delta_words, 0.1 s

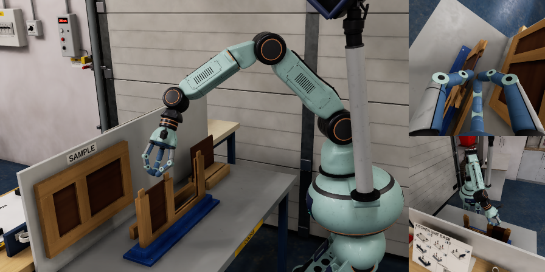R -185 584 1316, -31 82 -48, -86 -3 50, 8, tips 0 -15 144, 8 7 142, -8 6 142. Base. Camera 839, -1 33 94, 100 4 0

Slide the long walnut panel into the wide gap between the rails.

R right 9 up 18 away 39 tipaway 0 open 16t500493502i510504504m490505503 B500500500
